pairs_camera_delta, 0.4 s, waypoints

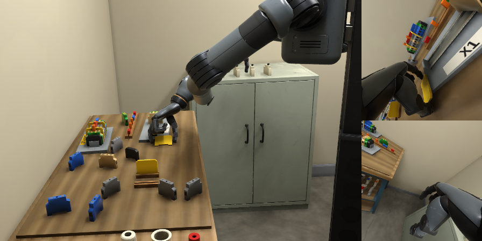R 275 -249 1825, 5 94 34, -92 -9 37, 47, tips 16 3 123, 27 89 125, 6 44 75, -13 40 67. L -66 70 1391, 3 99 -14, 99 -1 13, 44, tips 16 -5 123, 27 -87 125, 6 -44 75, -13 -40 67. Base. Camera 546, -5 -94 -33

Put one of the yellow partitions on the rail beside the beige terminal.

R: position x=+0 y=+0 z=+0 grip=-1 thumb thumb_x=+0 thumb_y=+0 thumb_z=+0 index index_x=+0 index_y=+0 index_z=+0 middle middle_x=+0 middle_y=+0 middle_z=+0 ring ring_x=+0 ring_y=+0 ring_z=+0 | L: position x=-1 y=+1 z=+0 rotation rx=+0.0 ry=-0.1 rz=+0.2 grip=-18 thumb thumb_x=+1 thumb_y=-8 thumb_z=+1 index index_x=-1 index_y=+10 index_z=+0 middle middle_x=+0 middle_y=+0 middle_z=-2 ring ring_x=+0 ring_y=+0 ring_z=-2 | base forward=+0 left=+0 turn_left=+0.0
